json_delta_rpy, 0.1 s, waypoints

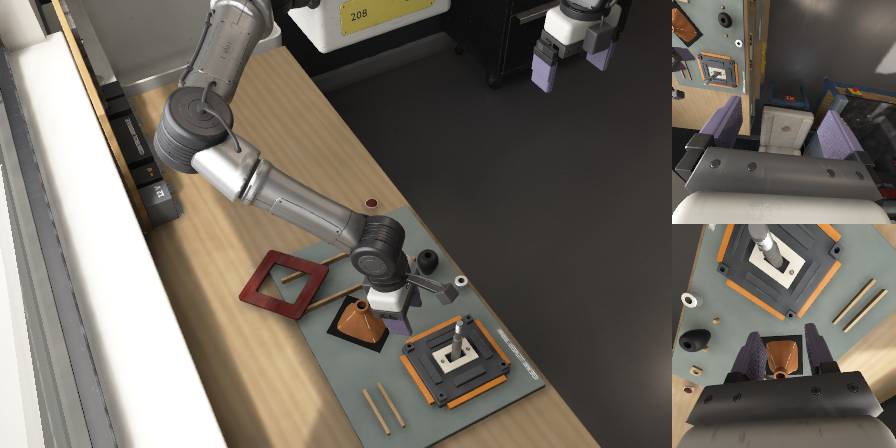R 581 -244 120, 18 18 -97, 69 -72 0, 49. L 497 92 443, 0 0 -100, 0 100 0, 94. Camera 1130 -570 1096, -61 24 -75, 44 90 -7

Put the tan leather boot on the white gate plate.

{"right": {"position": {"x": -29.6, "y": -17.6, "z": 10.7}, "rotation": {"roll": -3.4, "pitch": 3.8, "yaw": -15.1}}, "left": {"position": {"x": 0.0, "y": 0.0, "z": -0.4}}}
